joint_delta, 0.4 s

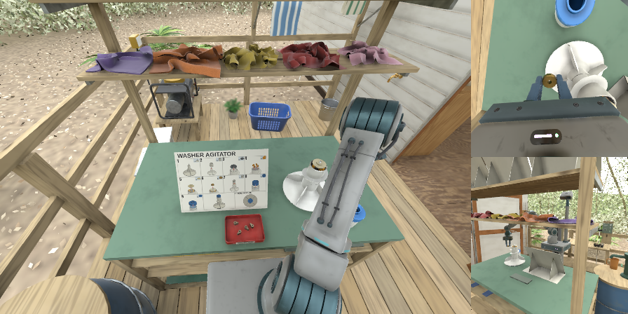R joints 31 47 -15 80 14 55 -80, 524 -387 200, 0 0 -100, -51 86 0, 28. Torso joints 613. Base. Camera 4 145 826, 70 -4 -71, -6 -100 0

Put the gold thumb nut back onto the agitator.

R519404609568398511162472 B500500500
